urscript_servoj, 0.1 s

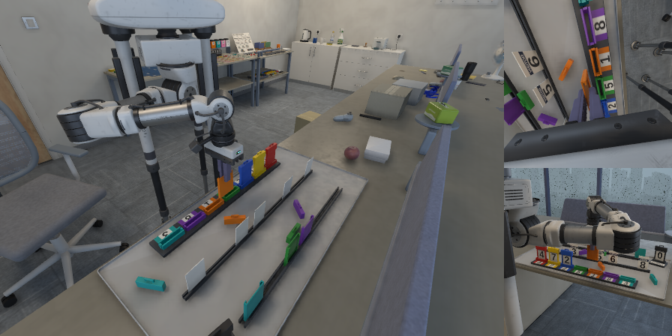R joints 60 90 -80 129 97 -97 -45, 606 28 144, 0 0 -100, -91 -42 0, 7. Torso joints 575. Base. Camera 1147 -172 567, -73 39 -56, 46 89 2
servoj([1.0514, 1.5785, -1.3906, 2.2579, 1.6934, -1.7005, -0.7836])
rq_move(239)
set_torso([0.575])
set_base([0.000, 0.000, 0.0000])

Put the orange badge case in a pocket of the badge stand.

servoj([1.1624, 1.5377, -1.4266, 2.3005, 1.6466, -1.7007, -0.8582])
rq_move(245)
